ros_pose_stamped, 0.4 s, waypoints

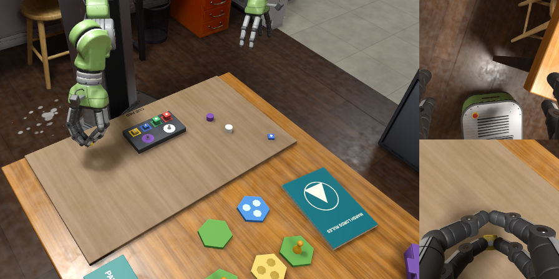R 355 -588 89, 15 -41 -90, -93 -36 1, 0, tips 18 -7 146, 18 7 146, -18 12 147, -18 -10 147. L 519 111 99, 19 -16 -97, -6 -99 15, 126, tips 18 74 147, 18 -74 147, -18 -74 147, -18 74 147. Camera 929 -1076 832, -29 64 -71, 87 49 7
right_pose: {position: {x: 0.3553, y: -0.5877, z: 0.0892}, orientation: {x: 0.804, y: -0.552, z: 0.182, w: 0.128}}
right_gripper: {position: 0.0000}
right_thumb: {thumb_x: 0.0184, thumb_y: -0.0065, thumb_z: 0.1460}
right_index: {index_x: 0.0184, index_y: 0.0067, index_z: 0.1457}
right_middle: {middle_x: -0.0184, middle_y: 0.0123, middle_z: 0.1468}
right_ring: {ring_x: -0.0184, ring_y: -0.0097, ring_z: 0.1469}
left_pose: {position: {x: 0.5193, y: 0.1110, z: 0.0992}, orientation: {x: 0.992, y: -0.024, z: 0.097, w: 0.080}}
left_gripper: {position: 0.1261}
left_thumb: {thumb_x: 0.0184, thumb_y: 0.0740, thumb_z: 0.1466}
left_index: {index_x: 0.0184, index_y: -0.0741, index_z: 0.1465}
left_middle: {middle_x: -0.0184, middle_y: -0.0741, middle_z: 0.1465}
left_ring: {ring_x: -0.0184, ring_y: 0.0741, ring_z: 0.1465}

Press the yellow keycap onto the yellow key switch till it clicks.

right_pose: {position: {x: 0.3954, y: -0.5053, z: 0.0932}, orientation: {x: 0.920, y: -0.325, z: 0.206, w: 0.074}}
right_thumb: {thumb_x: 0.0184, thumb_y: -0.0041, thumb_z: 0.1451}
right_index: {index_x: 0.0184, index_y: 0.0029, index_z: 0.1441}
right_middle: {middle_x: -0.0184, middle_y: 0.0062, middle_z: 0.1443}
right_ring: {ring_x: -0.0184, ring_y: -0.0036, ring_z: 0.1443}
left_pose: {position: {x: 0.5193, y: 0.1109, z: 0.0992}, orientation: {x: 0.992, y: -0.024, z: 0.097, w: 0.080}}
